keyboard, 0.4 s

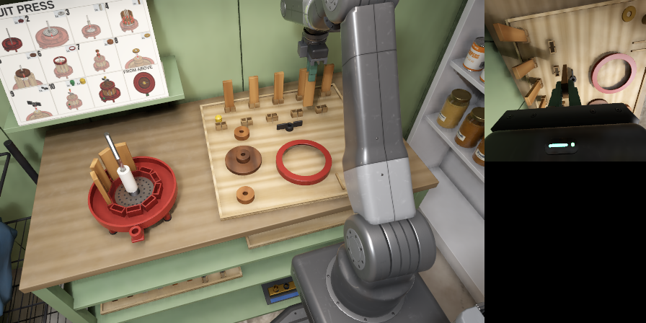R 180 636 900, 0 100 0, 14 0 -99, 11. Base. Camera 833, -4 75 66, 100 5 0

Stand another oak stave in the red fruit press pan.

> a86 r17 s70 e5 x11
